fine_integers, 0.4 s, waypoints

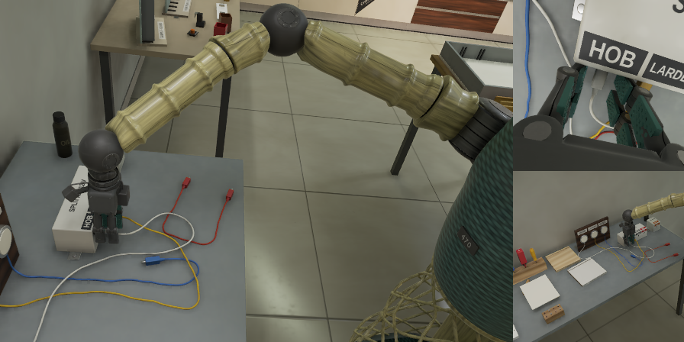R 923 -264 55, 0 0 -100, -18 -98 0, 36. Camera 843 492 866, -25 -74 -63, -97 21 13
92252,-26395,5500,-31286,2792,-67,3629

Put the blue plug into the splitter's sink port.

91023,-25966,7590,-31253,2383,-867,3632
